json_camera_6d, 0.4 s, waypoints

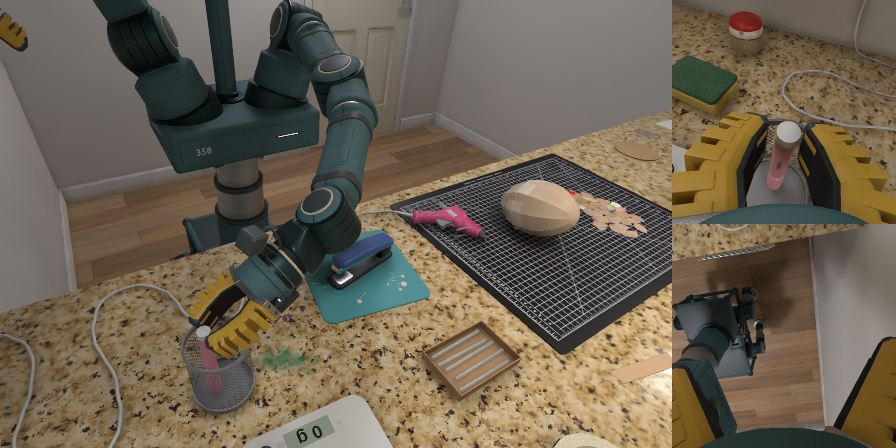R -465 -212 501, -5 79 61, -86 28 -43, 87. L -147 126 479, -70 67 -23, -65 -48 59, 24. Camera 520, 5 -79 -61
{"right": {"position": [-0.465, -0.212, 0.501], "rotation": [0.511, 0.544, -0.666, -0.858, 0.275, -0.433], "gripper": 0.087}, "left": {"position": [-0.147, 0.126, 0.479], "rotation": [-0.288, -0.568, -0.771, -0.648, -0.477, 0.594], "gripper": 0.024}}

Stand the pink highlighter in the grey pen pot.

{"right": {"position": [-0.465, -0.213, 0.501], "rotation": [0.511, 0.543, -0.666, -0.858, 0.275, -0.433], "gripper": 0.087}, "left": {"position": [-0.141, 0.100, 0.464], "rotation": [-0.288, -0.567, -0.772, -0.648, -0.478, 0.593], "gripper": 0.022}}
